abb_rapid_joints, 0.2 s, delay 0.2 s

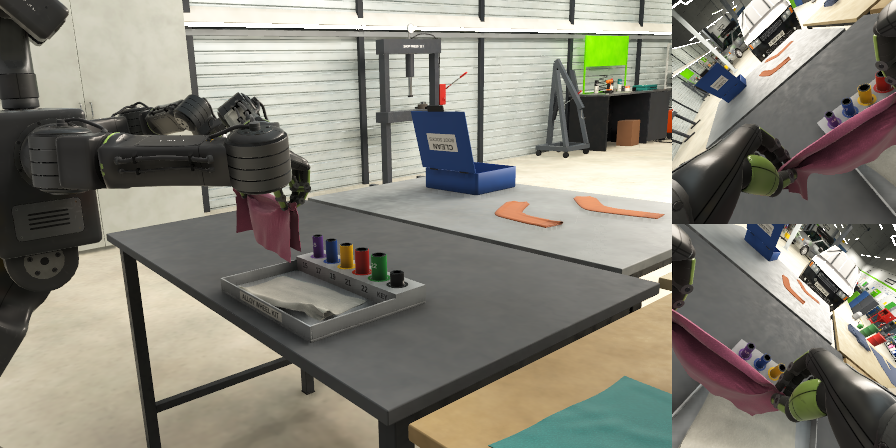R joints 87 50 -77 122 59 -88 70, 475 -168 199, 1 0 -100, 100 -1 1, 0, tips 19 38 125, 21 54 124, 4 52 123, -10 40 66, -21 39 59. L joints 92 27 -83 113 57 -92 83, 479 36 199, 2 0 -100, -100 2 -2, 0, tips 19 -39 125, 21 -54 125, 4 -51 122, -10 -40 66, -21 -39 60. Torso joints 407. Base. Camera -140 -1215 439, 56 80 -23, 81 -58 -5
T_ROB_R: MoveAbsJ [87.2,50.0,-76.6,122.3,58.6,-88.0,70.0], vmax, fine, tool0;
T_ROB_R: g_MoveTo 0.4;
T_ROB_R: Set_thumb [18.7,37.6,124.6];
T_ROB_R: Set_index [21.1,54.3,124.3];
T_ROB_R: Set_middle [4.3,51.8,122.7];
T_ROB_R: Set_ring [-10.0,40.3,66.1];
T_ROB_R: Set_little [-21.1,39.2,59.5];
T_ROB_L: MoveAbsJ [92.4,26.7,-83.5,113.4,56.7,-92.1,82.9], vmax, fine, tool0;
T_ROB_L: g_MoveTo 0.0;
T_ROB_L: Set_thumb [19.2,-38.6,124.7];
T_ROB_L: Set_index [21.2,-54.3,124.6];
T_ROB_L: Set_middle [4.5,-51.1,122.1];
T_ROB_L: Set_ring [-9.8,-39.9,66.3];
T_ROB_L: Set_little [-21.3,-38.9,60.0];
Set_torso [406.7];
Set_base [0.0,0.0,0.0];

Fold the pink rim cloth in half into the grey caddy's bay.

T_ROB_R: MoveAbsJ [86.5,67.8,-75.6,122.8,64.0,-78.1,55.6], vmax, fine, tool0;
T_ROB_R: g_MoveTo 0.0;
T_ROB_R: Set_thumb [18.7,41.7,123.7];
T_ROB_R: Set_index [20.7,49.6,122.5];
T_ROB_R: Set_middle [4.8,50.3,121.7];
T_ROB_R: Set_ring [-10.1,40.5,65.9];
T_ROB_R: Set_little [-21.6,39.1,59.5];
T_ROB_L: MoveAbsJ [93.1,8.7,-84.2,102.2,55.4,-96.1,89.4], vmax, fine, tool0;
T_ROB_L: Set_thumb [18.5,-42.4,123.7];
T_ROB_L: Set_index [20.8,-49.6,122.8];
T_ROB_L: Set_middle [4.5,-49.9,121.5];
T_ROB_L: Set_ring [-9.8,-40.0,65.4];
T_ROB_L: Set_little [-21.4,-38.9,59.5];
Set_torso [405.9];
